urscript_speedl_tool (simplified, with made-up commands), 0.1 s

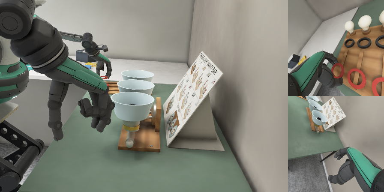R -101 225 507, 1 100 -1, 75 0 66, 62, tips 14 8 124, 23 85 125, 6 85 126, -10 40 66, -22 39 60. L -189 412 1598, 0 100 0, -58 0 -81, 49, tips 14 -13 124, 24 -75 125, 6 -77 125, -10 -41 63, -21 -39 57. Base. Camera 457, 2 30 95, 100 -6 0

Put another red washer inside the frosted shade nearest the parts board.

right: speedl(in_tool([0.000, 0.000, 0.000, 0.00, 0.00, 0.00]), a=5)
right: rq_move(91)
right: set_thumb([0.000, 0.000, 0.000])
right: set_index([0.000, 0.000, 0.000])
right: set_middle([0.000, 0.000, 0.000])
right: set_ring([0.000, 0.000, 0.000])
right: set_little([0.000, 0.000, 0.000])
left: speedl(in_tool([0.150, 0.082, -0.128, 0.00, 0.00, 0.00]), a=5)
left: rq_move(166)
left: set_thumb([0.004, -0.010, -0.001])
left: set_index([0.000, 0.000, 0.000])
left: set_middle([0.004, 0.011, -0.002])
left: set_ring([0.000, 0.000, 0.000])
left: set_little([0.000, -0.005, -0.012])
set_base([0.000, 0.000, 0.00])
